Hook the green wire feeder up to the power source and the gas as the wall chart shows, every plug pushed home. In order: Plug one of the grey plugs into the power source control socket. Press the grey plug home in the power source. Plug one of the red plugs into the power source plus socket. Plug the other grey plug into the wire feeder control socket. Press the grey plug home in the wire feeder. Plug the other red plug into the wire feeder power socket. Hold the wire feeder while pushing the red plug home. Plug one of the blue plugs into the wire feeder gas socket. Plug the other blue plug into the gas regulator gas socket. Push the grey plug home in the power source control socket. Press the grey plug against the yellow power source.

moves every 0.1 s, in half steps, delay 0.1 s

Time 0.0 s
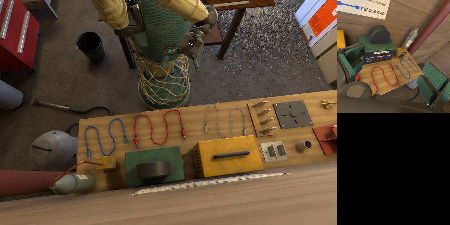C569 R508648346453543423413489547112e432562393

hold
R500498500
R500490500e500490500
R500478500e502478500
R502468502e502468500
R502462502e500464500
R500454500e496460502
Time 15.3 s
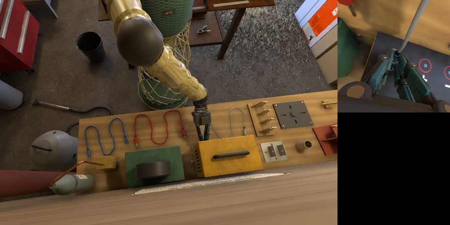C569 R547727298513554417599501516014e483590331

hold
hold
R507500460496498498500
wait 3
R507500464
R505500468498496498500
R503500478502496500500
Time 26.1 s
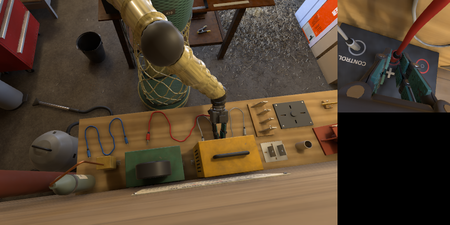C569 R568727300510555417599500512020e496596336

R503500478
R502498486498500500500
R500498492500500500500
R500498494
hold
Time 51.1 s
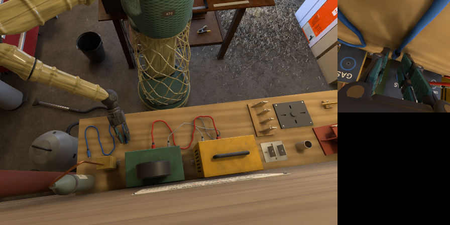C569 R440737302528556422594500534029e348612358

R500498500500500500472
hold
hold
hold
hold
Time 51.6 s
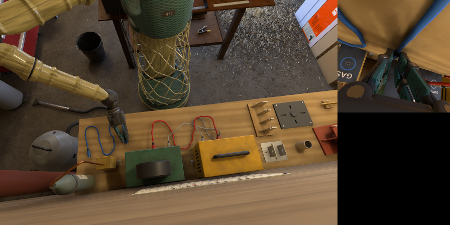C569 R440737302528556422594500534014e348612358

hold
hold
hold
R500500502
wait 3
R502492502
R502480502
R508460502500502500500
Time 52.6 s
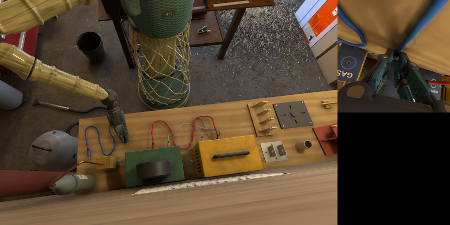C569 R440736302528556422594500534014e348611359

R518446501
R534448495500508502500
R544460488500514502500e543480463
R549478478500522500500e562492444
R549494474500524500500e578504433
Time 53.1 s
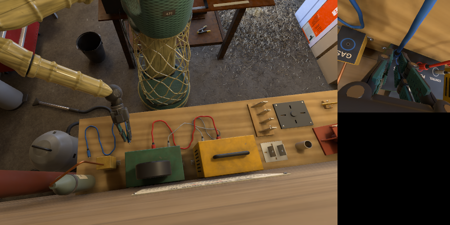C569 R447724301521556420597500526014e352604356

R549506476500520500500e580510435
R545512482498514500500e566516448
R534512489498508500500
R520508495500504500500
R508504498
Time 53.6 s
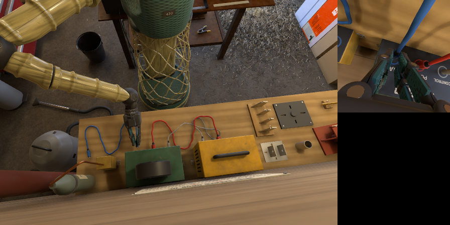C569 R459726296509556417599500511014e370606342

hold
hold
hold
R502498496
R504498490502498500500
R503498484
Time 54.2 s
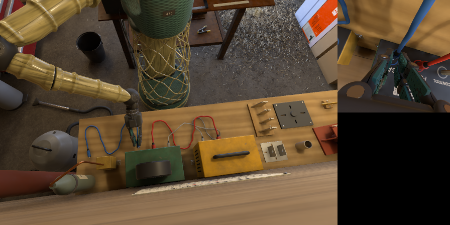C569 R459726295509556418599500511014e372606340

R503498482502500500500
R503498482
R503498484
R504498488
R502500492
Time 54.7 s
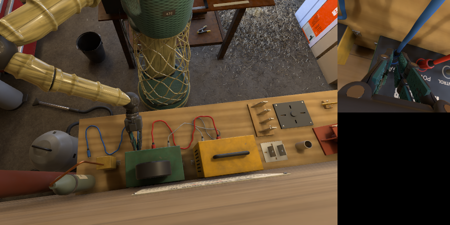C569 R460726290510557418599500512014e373605340

R502500494
hold
hold
R502500490498500500500
R503500484494500500500
R503500478492500500500
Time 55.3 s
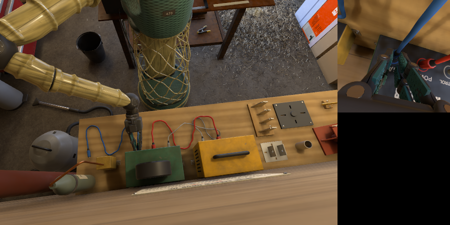C569 R460726289510557419599500512014e373604340

R505500472490500498500
R505500470490500498500
R503498472490500498500
R503498474
R503498478494500500500e498512500
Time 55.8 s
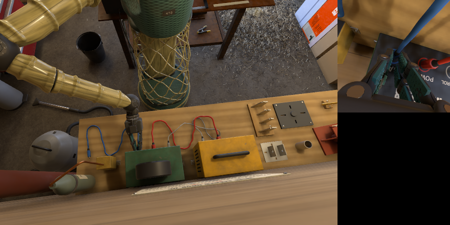C569 R460726288510555417599500512014e374606339

R502498486496500500500e498504500
R502498494500500500500
R502498496
hold
hold
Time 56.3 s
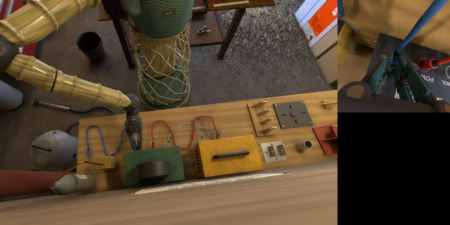C569 R460726288510556417599500512014e374605339

R502498498
R502498502500500500500
hold
hold
R502498504500500500525
hold
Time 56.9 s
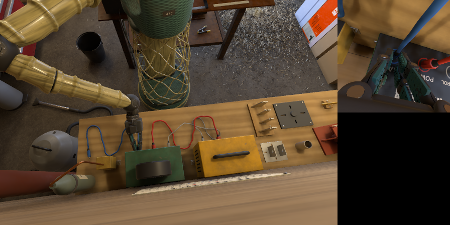C569 R460726288510556417599500512014e374605339

hold
R500500500
hold
hold
hold
R500490506
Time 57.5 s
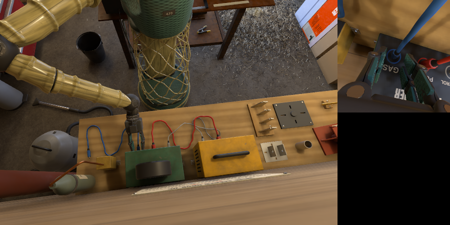C569 R460726288510556418599500512040e374605339

R498478514e480490513
R489462520500498500500
R475450525
R447458522500498500500
R422476515500496500500
